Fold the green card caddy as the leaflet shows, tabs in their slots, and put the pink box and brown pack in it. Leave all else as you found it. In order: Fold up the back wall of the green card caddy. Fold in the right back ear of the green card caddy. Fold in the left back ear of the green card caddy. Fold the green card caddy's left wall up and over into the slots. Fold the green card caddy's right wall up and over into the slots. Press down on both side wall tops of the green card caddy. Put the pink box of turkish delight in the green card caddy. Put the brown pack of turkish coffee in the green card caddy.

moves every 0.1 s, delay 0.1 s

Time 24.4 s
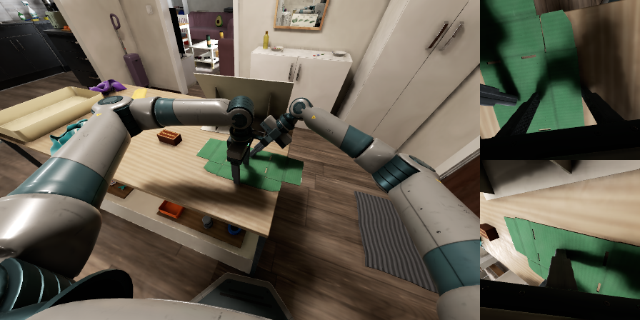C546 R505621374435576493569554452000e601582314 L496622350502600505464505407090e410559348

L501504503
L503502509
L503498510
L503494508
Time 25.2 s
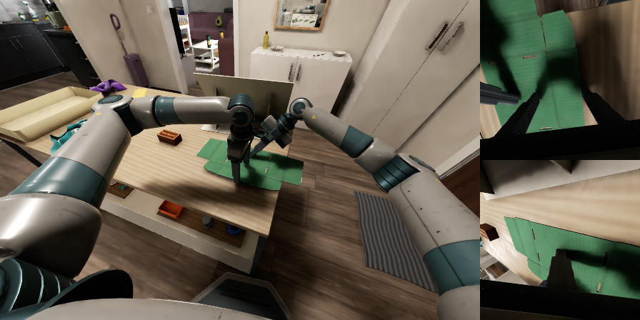C546 R506621374436576493569554452000e601582314 L497620351501600503464503407092e412557349

L500489502
L497501494
L496514491
L497522493
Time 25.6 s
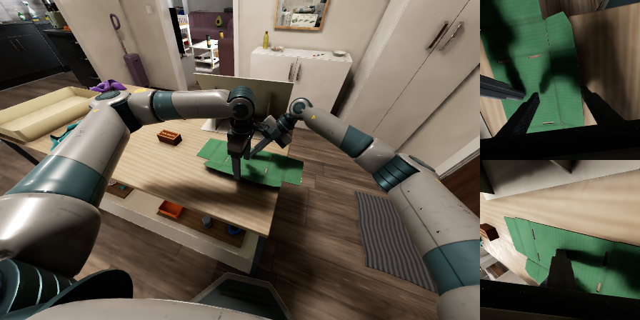C546 R505621374435576493569554452000e601582314 L496617350502600505464505407090e411557348

L500520501
L503511508
L504498509
L503488508
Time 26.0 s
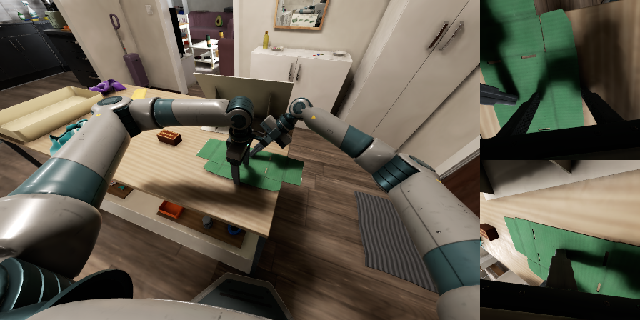C546 R505621374436576492569554452000e601582314 L496622350502600505464505407091e411560348

L503481509
L504478511
L505478514
L506479516
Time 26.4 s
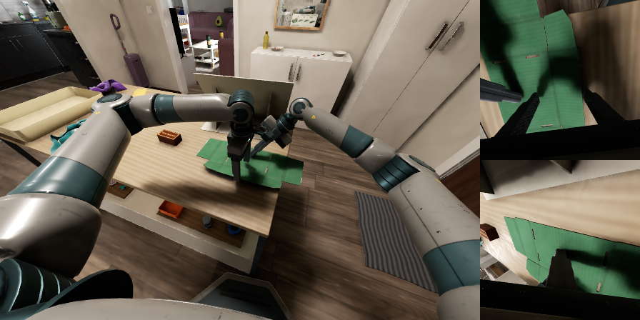C546 R506621374436576493569554452000e601582314 L497617352501600504464504407091e412556349

L507481518
L507484519502500499460
R500515499 L506490516502500499460
R500513499 L502497511502499499460
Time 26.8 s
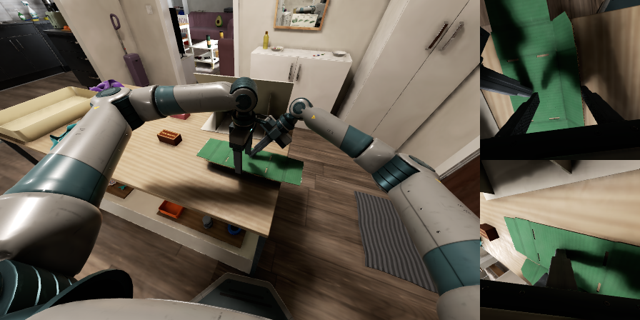C546 R506621374436576493569554452000e601582314 L499611356501600504464504407070e414553349

L493502510501499499469
L484502510501500499500
L480503517e481498496
L481505523501500500500e485499496
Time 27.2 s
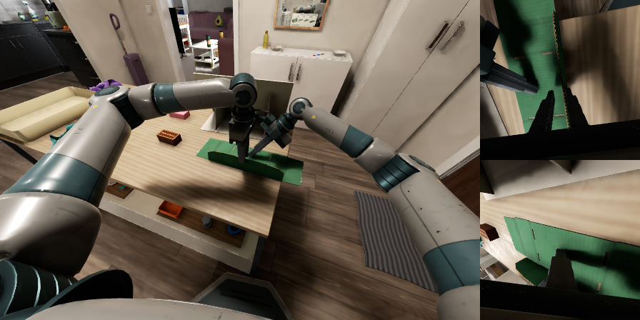C546 R505621374436576492569554452000e601582314 L497611358502600504464505407024e412553349

L487508525
L491510523
L495509516
hold
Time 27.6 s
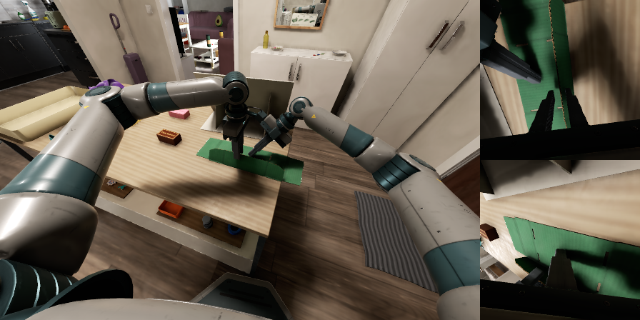C546 R505620374436576493569554452000e601582314 L493613366502600504464505407024e408553348

hold
hold
hold
R500512499 L492492498
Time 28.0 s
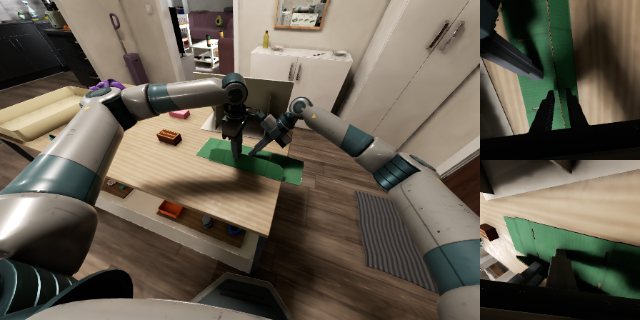C546 R506620374436576493569554452000e601582314 L492614367502600505464505407024e408553348

L482482494
R500511500 L469474485500501500500
R500510500 L460472476500501500488
R500509500500501498500 L458480472501501500500
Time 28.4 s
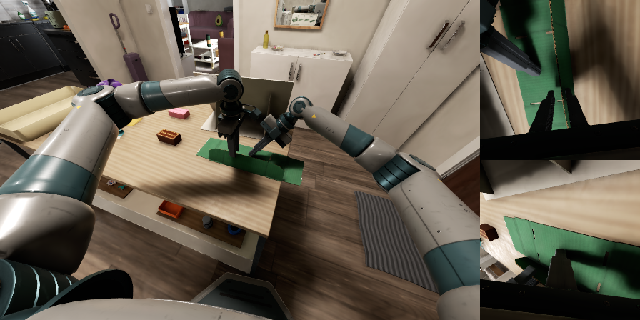C546 R505620374436576492569554452000e601581313 L486608364502600505464505407024e400550345

L461491472501500500484
R500508500 L465499473501500500500
L468505476501500500500
L473515487503500499500
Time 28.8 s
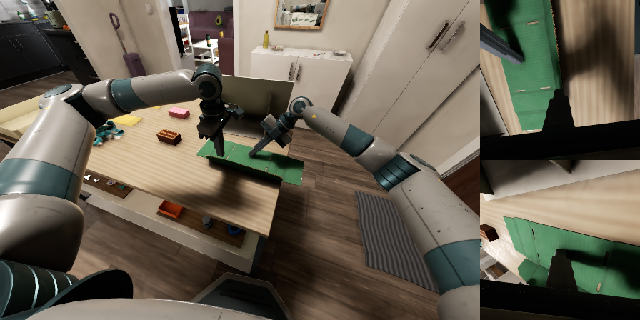C546 R506620374436577493569553452000e602581313 L475605357503600506463507407000e390549341

L477526500505500498500
L481534510507500497500
L484534516507500497500
L490523520506500498500
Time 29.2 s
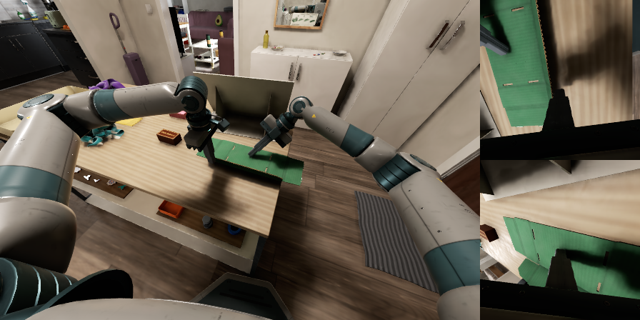C546 R506620374436577493569553452000e602581313 L466613355505599512464513408000e379556334

L497509522503500499514e497502498
L503499520502500500509e504498503
L507496516501500500512e510497506
L511496510e511499507
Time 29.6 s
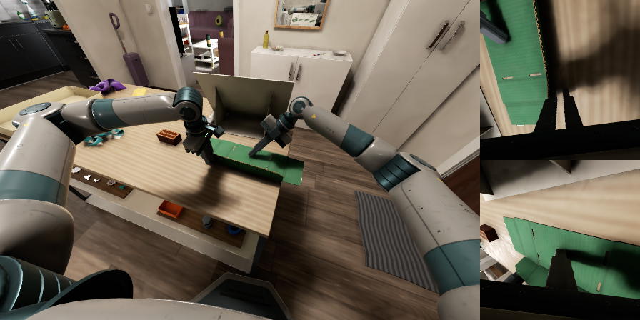C546 R506621374436577493569553452000e602581313 L465617362506599516464517408009e379557334

L515495507500500500517e514499509
L521496503e520498512
L525496500500500500511
L527497496
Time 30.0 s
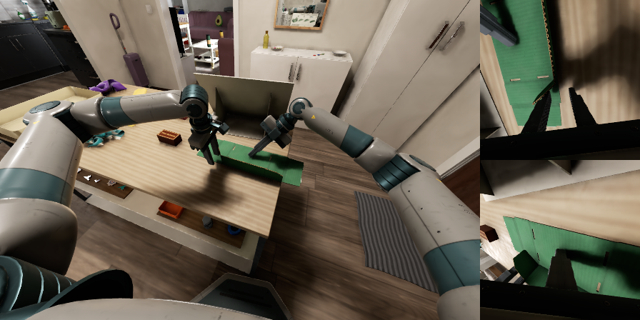C546 R506621374436577493569553452000e602582313 L470616364506599516464517408050e384556337

L528498493
L527499491
L526500489500500500492
L523501488
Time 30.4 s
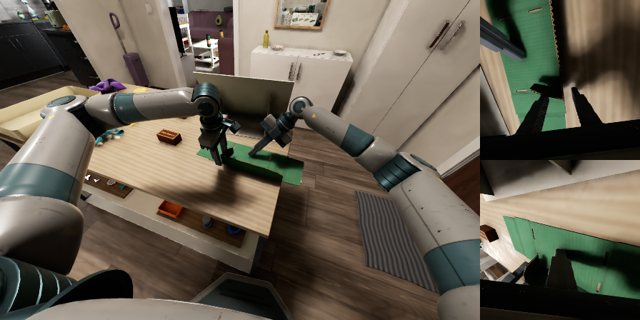C546 R506620374436577493569553452000e602581313 L479615362506599516464517408050e392556341

L518502487500500499484
L513502487
L512502488500500499491
L526501484
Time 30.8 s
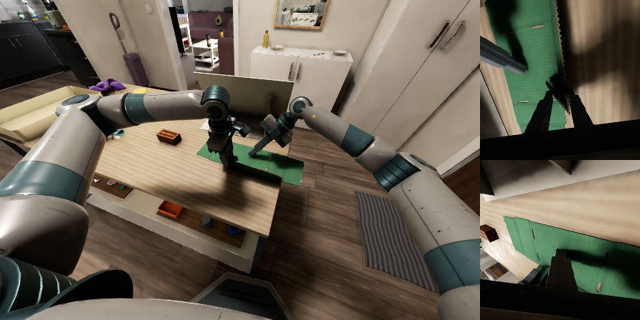C546 R505620374436577493569553452000e602581313 L484616359506598516464517408032e395556343

L540501482499500499500
L537500485495501494500
L523500492490502488497
L508499499486502483500
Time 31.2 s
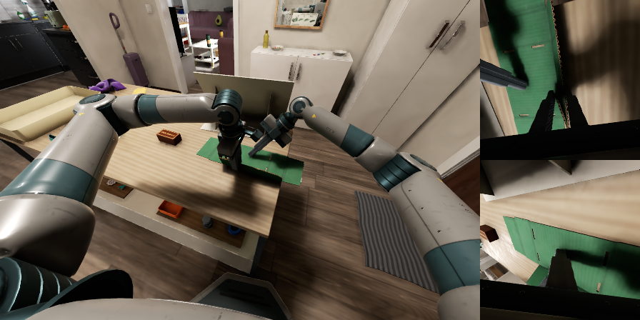C546 R505620374436577493569554452000e601581313 L494616353509599514464516408020e403558345

L501499501485502480500
L499498503484502479500
L499498503484502479497
L498497504484502479507
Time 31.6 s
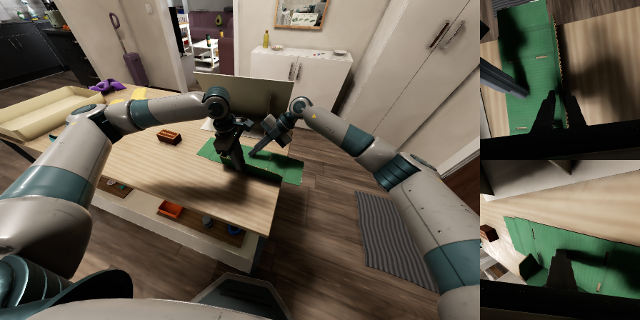C546 R506620374436577493569553452000e602581313 L496616353527596499465509407021e394563342

L498497504485501480500e473521482
L499497503489501485500
hold
hold
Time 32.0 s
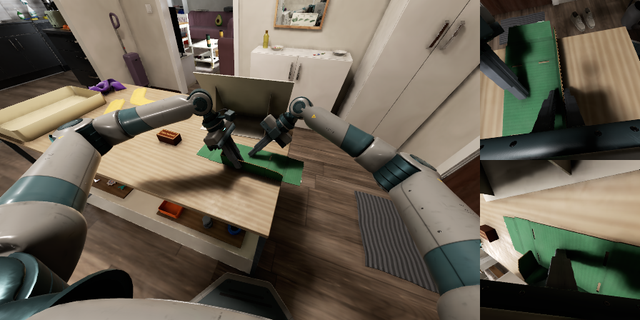C546 R506621374436577493569553452000e602581313 L495616354548586482464500407018e385571335

hold
hold
L500500499500500500482
hold
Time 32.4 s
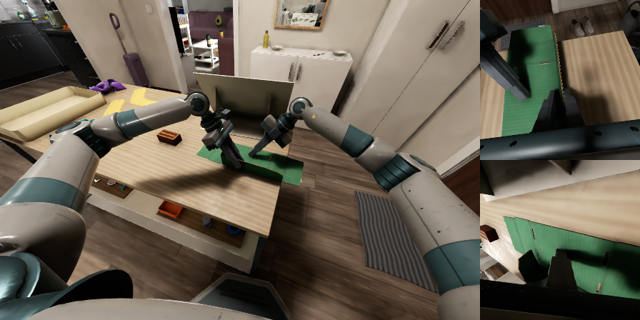C546 R506621374436577493569553452000e602581313 L495615354549585481464500407006e384572335

hold
hold
R501506498500500498500
R504496497501500494500
R508483493503499490500
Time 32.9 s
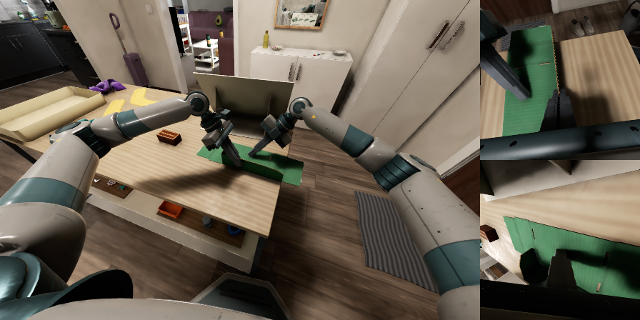C546 R506621374436577493570553452000e602581313 L495615354550585481463501407002e384571335

R515468486505498487500 L499502499
R520457477506498487500 L499503499
R524461465506498486500
R527471456506498486500
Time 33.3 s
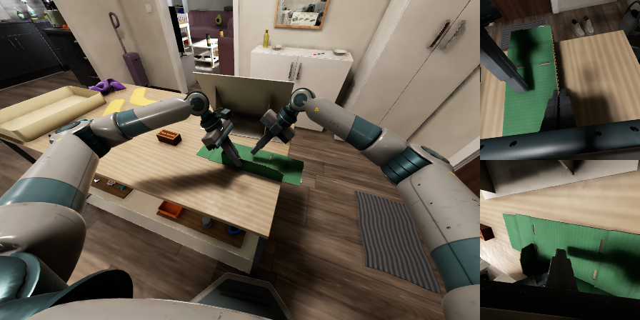C546 R510612369447585497577546455000e607570313 L495615354550585481463501407002e384571335

R530480449506498486500
R531484446506498486500
R531486445506498486500
R529488445505497486500
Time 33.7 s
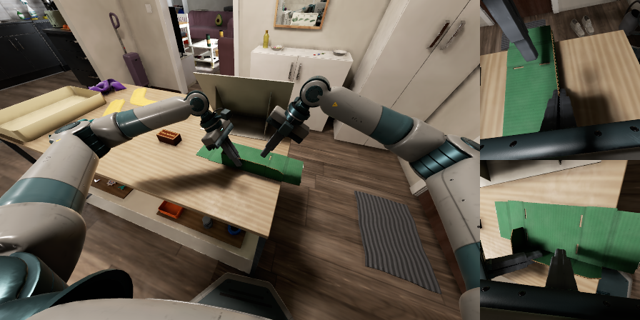C546 R518605356459591502583538459000e614564309 L495615354550585481463501407002e384571335

R519498449505497487500
R509510455505498487500e504489498 L500503498
R502527470503498490500e499503501
R502536485e498515500
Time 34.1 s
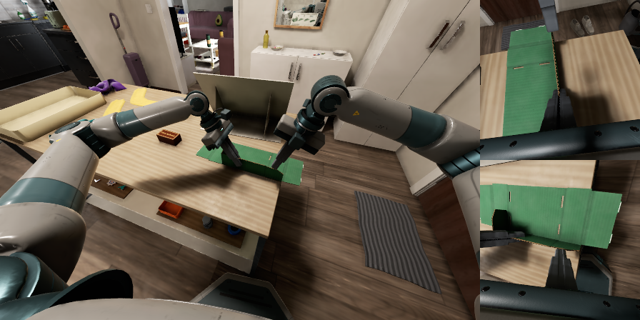C546 R525605338474596509589527464000e620558306 L495615354550585481464501407002e384571335

R507531500e504516496
R512518511
R514506520
R512501524
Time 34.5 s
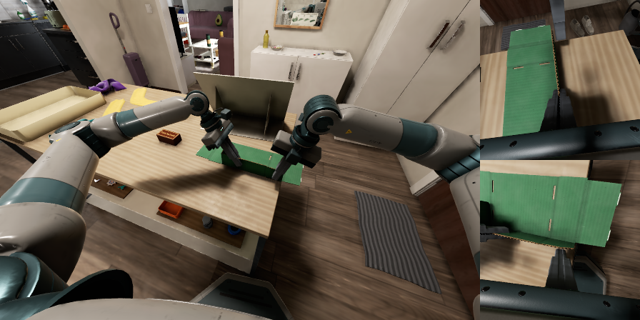C546 R527613338478597508591524465000e621561304 L495615354549585481464501407002e384571335

R507500528
R501500530
R492500530
R484499529
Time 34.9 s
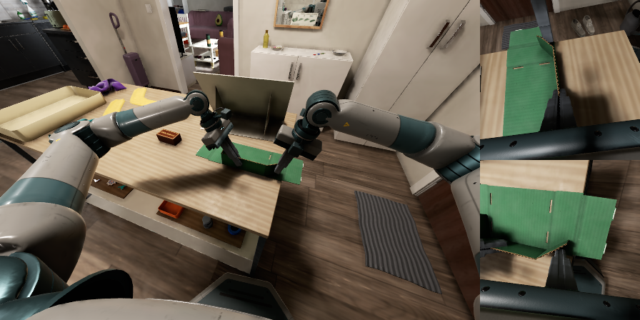C546 R529614347478597508591524465000e619561306 L495615355550585482464501407002e384571335

R480499524
R478499519
R477499512
R476499507
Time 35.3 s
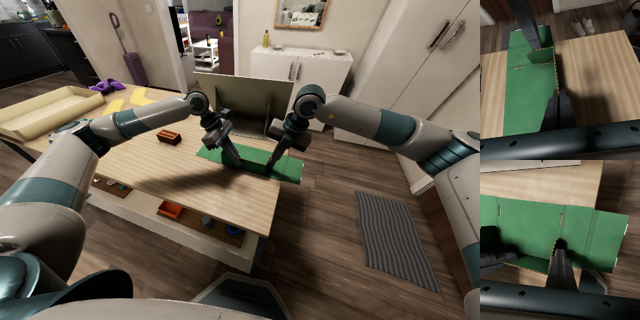C546 R524614354478597508591523465000e613561310 L495615354550585482464501407002e384571335

R476499502
R477499498
R480499495
R484499493
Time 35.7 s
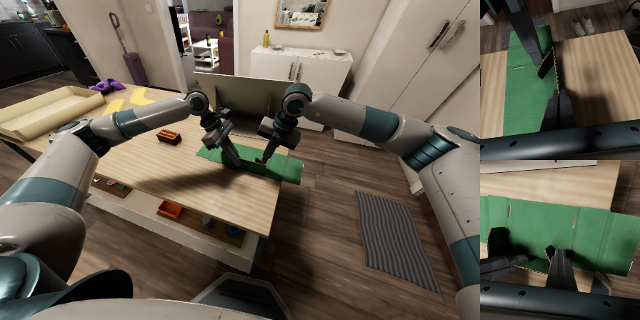C546 R516613356478597508591523465000e606561315 L495615354549585481464501407002e384571335

R490499494
hold
hold
hold
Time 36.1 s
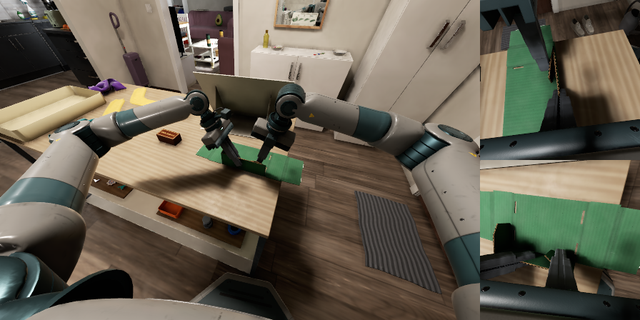C546 R512613354478597508591524465000e604561316 L495615354549585481463501407002e384571335

R500500499
hold
hold
hold
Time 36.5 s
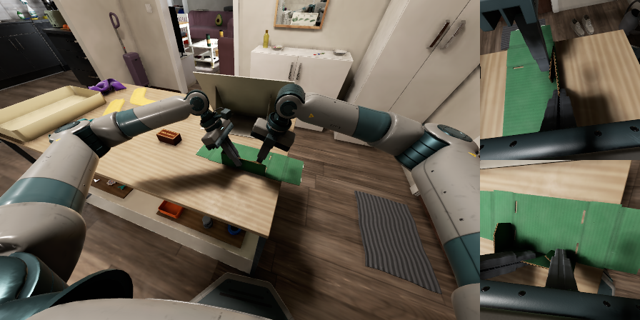C546 R512613354478597508591524465000e604561316 L495615354549585481463501407002e384571335

R501487500
R504475500
R515464498501500502500
R529464494501500503500
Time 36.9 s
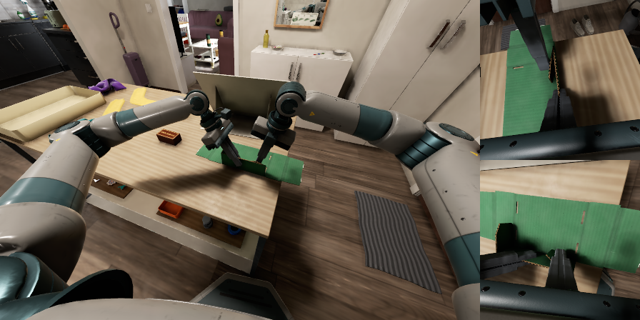C546 R513609354478597509591524465000e605558315 L495615354549585481463501407002e384571335

R544473489501500504500
R555485485501500504500
R560496482501500504500
R562501481501500504500
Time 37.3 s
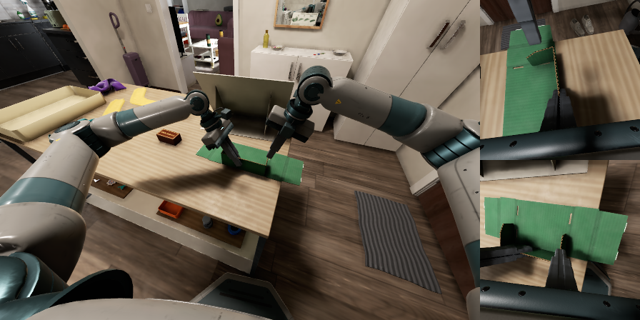C546 R526601351474596510589528465000e620557306 L495615354549585481463501407002e384571335

R562503480501500504500e552507451
R562504480501500503500
R561508481502500503500 L500497499499500498500
R557515482502500503500 L499490499498500497500
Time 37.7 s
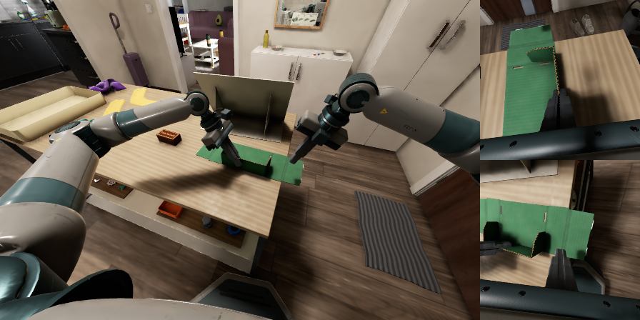C546 R544603346470595511588532466000e633559294 L495616354549585481463501407002e384571335

R543530487501500504500 L498484499498500496500
R526542492501500504500 L498479500498500496500
R509547497 L498478500498500496500
R498541500 L498479500498500496500
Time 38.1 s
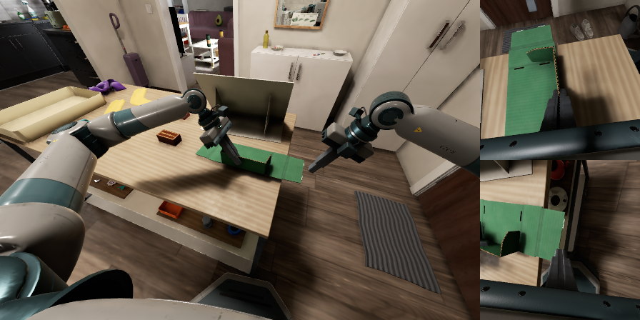C546 R559611342466593513587537466000e644565278 L494612354552583480463500407002e383571334

R487526504501501501500 L498485500
R480512507
R482503506501500501500
hold
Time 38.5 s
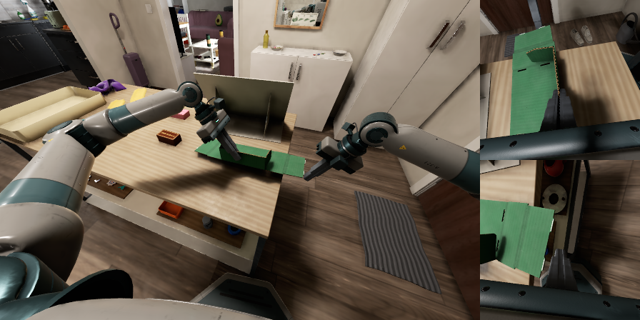C546 R556621343464592514586538466000e643571279 L494607355555581479463500407002e382570334

R496499501
hold
hold
hold
R496495501501500502500 L501509498501500502500
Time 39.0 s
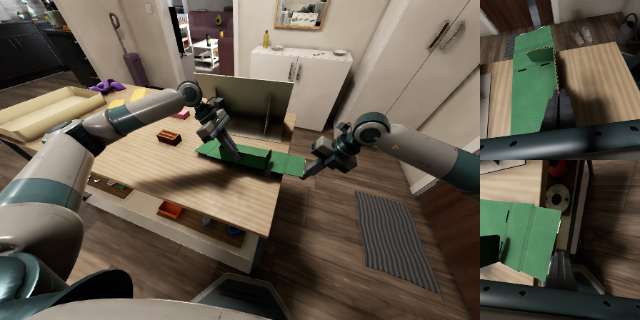C546 R554621344464592514586539467000e642571279 L494607355555581479463500407002e382570334

R492490502502500504500 L502518498501500503500
R487482504502500506500e500497502 L503527498502500505500
R484476505503500507500e499494504 L504527498502500505500
R480469509502500506500 L504521498
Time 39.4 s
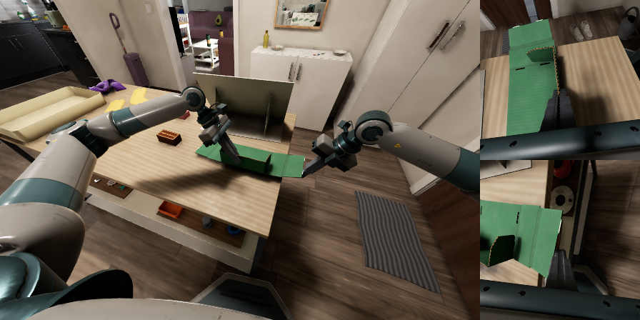C546 R551617345459590516584544467000e642570280 L494613354550584480463500407002e383571335

R478466512
R474462517
R472463522
R468466527500500498500
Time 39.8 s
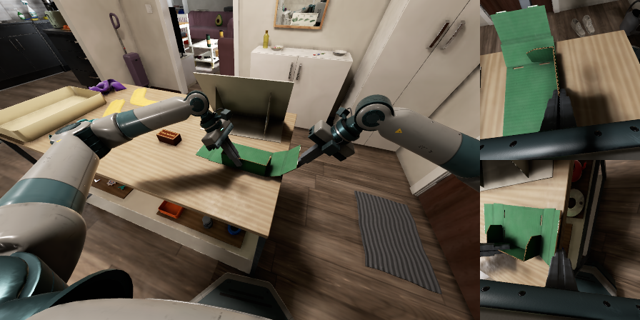C546 R544606350456588517582547468000e638566287 L495615355550585482464501407002e384572335

R465470529499500497500
R461476527499500495500
R459483522498501494500
R462493517498501492500
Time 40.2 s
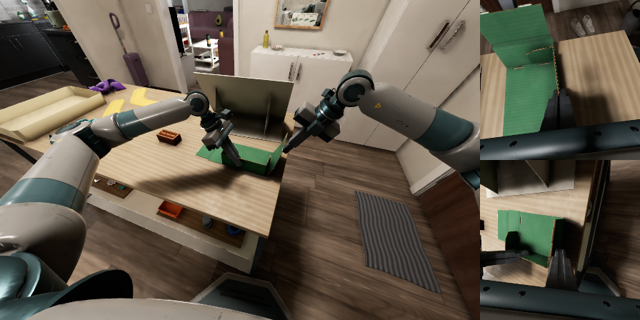C546 R532598359460591515584542467000e625560301 L495615354550585482464501407002e384572335

R467502513497501491522
R476511510496500489500
R482520506496500489540
R487525505496500489529
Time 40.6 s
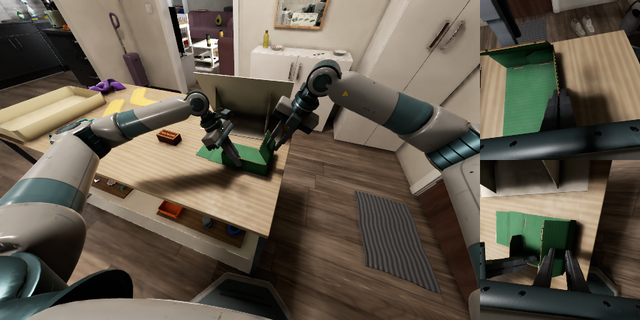C546 R523600362471595511588531465042e613556311 L495615354550585482464501407002e384572335

R489530503497500490518
R492532502496500490500
R495532501496500490500
R499530499496500490500 L500503499499500500500
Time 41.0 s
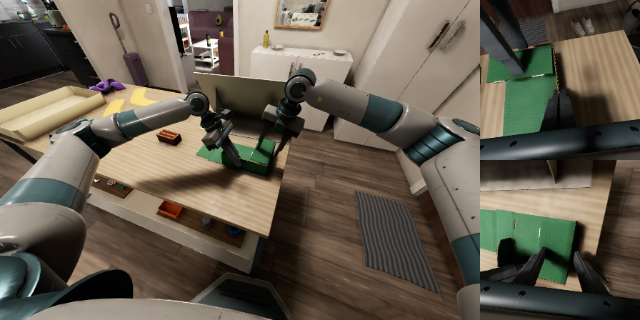C546 R520610363482598507591519464060e604557316 L495615354550585482464501407002e384572335

R502527498497500490489
R505522497497500491500
R507518497497500492488
R508514497497500494500
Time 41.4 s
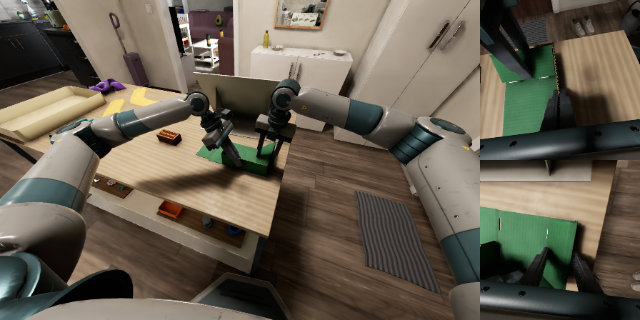C546 R521617363492600503593509463038e600558318 L495615355550585482464501407002e384572335

R507511497498500495490
R508506496498500495489
R506502497499500496488
R507501496498500496500 L500503498
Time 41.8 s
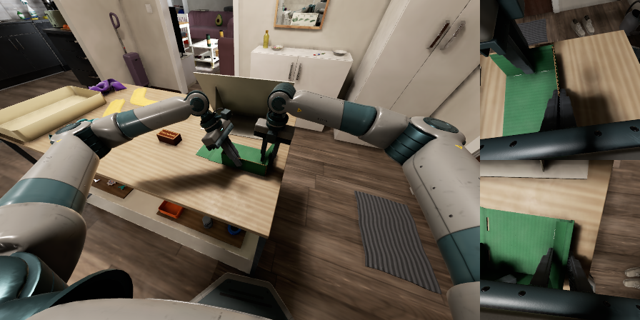C546 R523619362497600501593503463024e598558319 L495615354550585481464501407002e385572335

R507500497498500497490
R506500497499500497490
R504499498499500498490
R503499498499500498492
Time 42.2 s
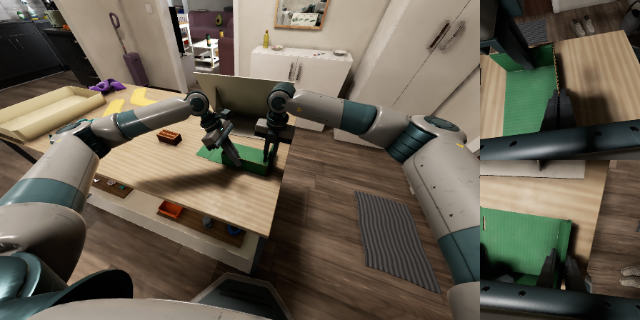C546 R524619362499600501593501464013e598558319 L495615354550585482464501407002e384572335

R501499499499500499495
R500499500500500500495
hold
hold
hold
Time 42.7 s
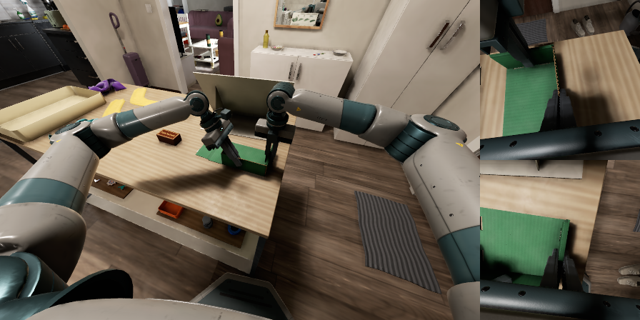C546 R525619362500600500593500464008e598557319 L495615354550585482464501407002e384572335

R500501499 L501503498499500500520
R500504499 L500502499
L497496500
L492489502
L486478505496493502500e491485498
L480468508493486504500
L475464512491480505500
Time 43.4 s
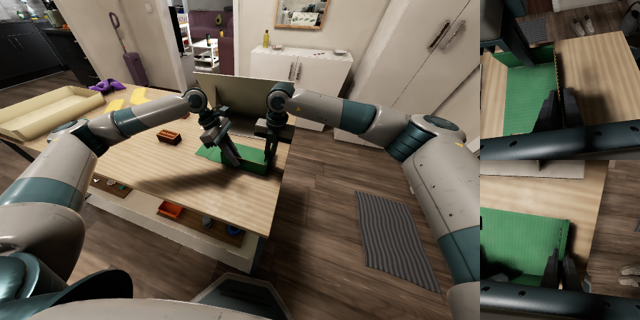C546 R524619362499600500593501464008e598557319 L491610356549585482469497405022e382568334

L473470514490478506500
L471477519490478506500
L469484522490478506478
L468491525490478506500
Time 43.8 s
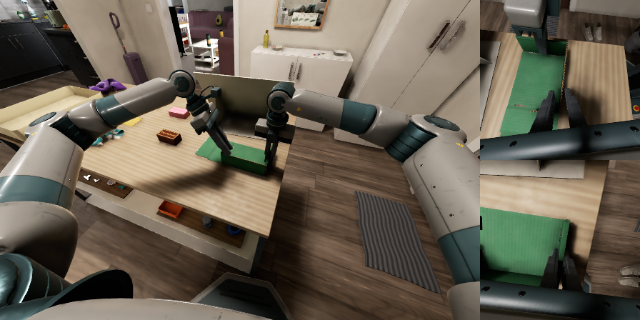C546 R524619362499600500593501464008e598557319 L484603360548586484491487401019e379563333

L467495527490477506500
L467498528490477507500
L466500528490477507500
L467502528490477507500e495492497
